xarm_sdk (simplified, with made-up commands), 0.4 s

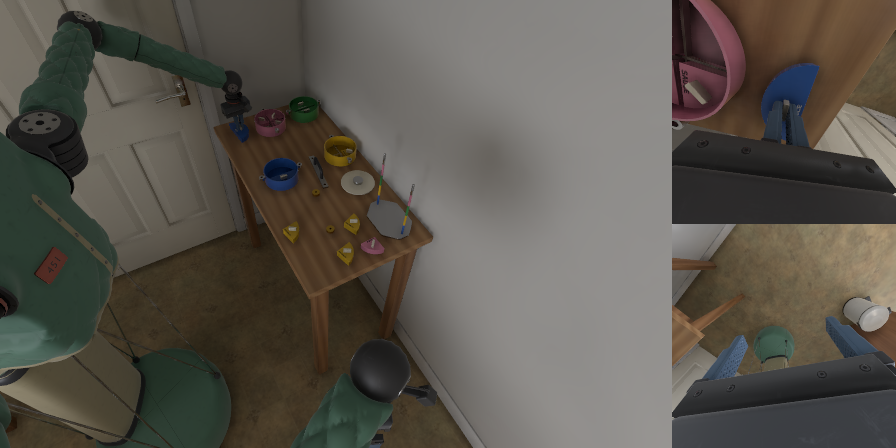R 760 -307 326, 0 0 -100, 0 -100 0, 110. L 370 925 38, 0 0 -100, -86 -51 0, 7. Base. Camera 672 -508 1129, 5 63 -78, 100 -6 2
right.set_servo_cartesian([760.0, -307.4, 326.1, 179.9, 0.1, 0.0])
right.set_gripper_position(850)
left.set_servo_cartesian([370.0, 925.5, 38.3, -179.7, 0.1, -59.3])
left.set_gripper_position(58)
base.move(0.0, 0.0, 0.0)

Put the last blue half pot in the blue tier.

right.set_servo_cartesian([760.2, -307.2, 326.0, 180.0, 0.1, 0.0])
left.set_servo_cartesian([370.9, 925.3, 44.0, -179.7, 0.1, -59.3])
left.set_gripper_position(0)
base.move(0.1, 0.0, 0.0)
